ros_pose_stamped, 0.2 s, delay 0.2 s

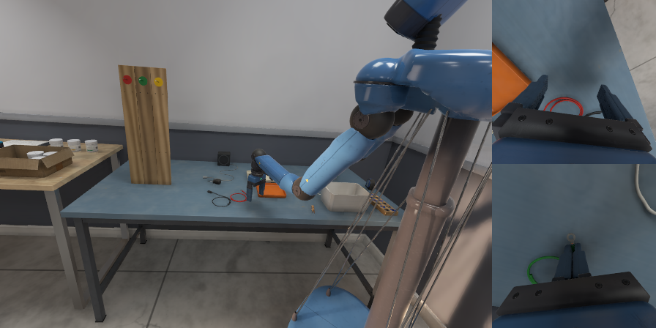R 422 -667 792, 0 0 -100, 27 96 0, 6. L 571 78 843, 0 0 -100, 0 100 0, 94. Base. Camera -77 963 1412, 60 -73 -34, -75 -65 7
right_pose: {position: {x: 0.4224, y: -0.6670, z: 0.7920}, orientation: {x: 0.136, y: 0.991, z: 0.001, w: 0.000}}
right_gripper: {position: 0.0063}
left_pose: {position: {x: 0.5706, y: 0.0785, z: 0.8425}, orientation: {x: 0.000, y: 1.000, z: -0.001, w: 0.000}}
left_gripper: {position: 0.0940}
base: {forward: 0.0000, left: 0.0000, turn_left: 0.000}

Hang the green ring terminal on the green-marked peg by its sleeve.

right_pose: {position: {x: 0.4225, y: -0.6671, z: 0.7936}, orientation: {x: 0.135, y: 0.991, z: 0.000, w: 0.000}}
right_gripper: {position: 0.0003}
left_pose: {position: {x: 0.5714, y: 0.0773, z: 0.8421}, orientation: {x: 0.000, y: 1.000, z: 0.000, w: 0.000}}
